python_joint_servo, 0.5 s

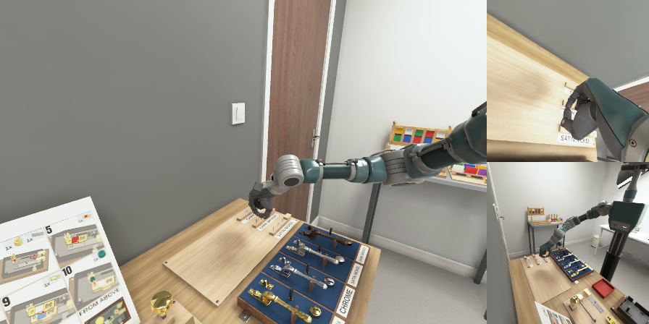R joints 31 51 -43 101 23 -74 62, 563 -293 81, -1 -5 -100, 92 -39 1, 0, tips 17 37 106, 19 51 108, 7 44 68, -10 41 61, -22 40 55. Torso joints 835. Base. Camera 302 313 484, 45 -84 -30, -88 -48 1
arm.servo_j([0.541, 0.893, -0.759, 1.757, 0.402, -1.289, 1.074])
arm.gripper.move(0.000)
arm.move_thumb(0.017, 0.037, 0.106)
arm.move_index(0.019, 0.051, 0.108)
arm.move_middle(0.007, 0.044, 0.068)
arm.move_ring(-0.010, 0.041, 0.061)
arm.move_little(-0.022, 0.040, 0.055)
torso.move(0.835)
base.move(0.000, 0.000, 0.000)

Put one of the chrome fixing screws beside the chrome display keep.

arm.servo_j([0.405, 0.834, -0.808, 2.083, 0.208, -1.692, 1.457])
arm.move_thumb(0.018, 0.041, 0.104)
arm.move_index(0.019, 0.050, 0.107)
arm.move_little(-0.021, 0.040, 0.055)
torso.move(0.836)
